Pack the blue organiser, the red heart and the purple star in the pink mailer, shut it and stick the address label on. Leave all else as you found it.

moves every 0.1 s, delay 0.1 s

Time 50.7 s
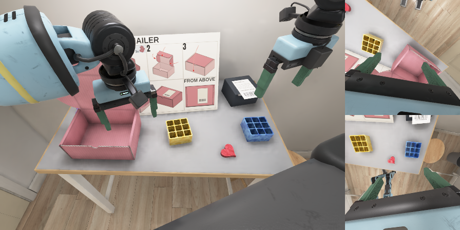C549 R564573333500600500593500537110e624506286 L473590321500600500407500464110e411535273

R501499500e499491500 Le502494498
L500498500
L500498500
R500500500
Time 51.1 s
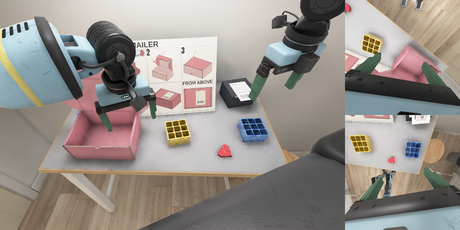C549 R563576335500600500593500537110e623507288 L472593323500600500407500463110e411537275

hold
hold
hold
hold
B500502498
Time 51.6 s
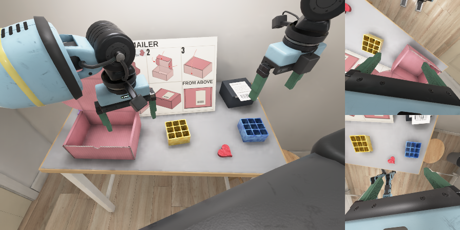C549 R563576335500600500593500537110e623507288 L472592323500600500407500463110e411537275

B501506495
L499500500 B502510491
B503513488
B503516486
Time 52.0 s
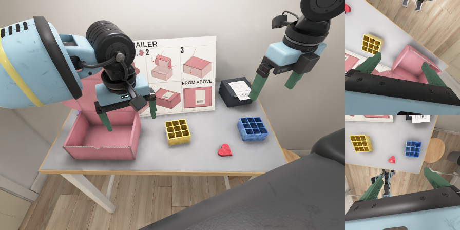C549 R563576335500600500593500537110e623507288 L472592323500600500407500463110e411537275

B504519483
B505522480
B505525478
B506528475
